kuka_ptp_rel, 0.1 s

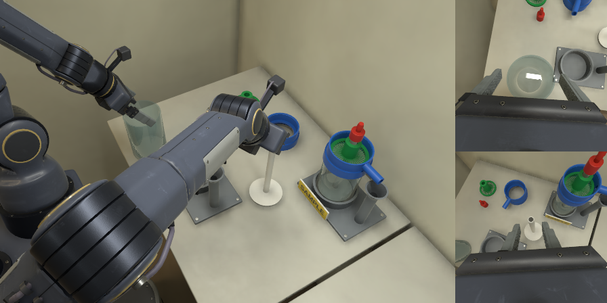R joints -20 45 19 82 139 -33 15, 576 111 257, 46 41 -79, 67 -75 0, 41. L joints 31 -10 1 147 98 -9 64, 308 352 171, 50 18 -85, 34 -94 0, 110. Torso joints 535. Base. Camera 363 -383 869, 15 61 -78, 97 -23 1

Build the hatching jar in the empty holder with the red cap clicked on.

L: PTP_REL {A1 -2.73, A2 1.80, A3 -2.87, A4 0.14, A5 -12.32, A6 -0.73, A7 12.11}
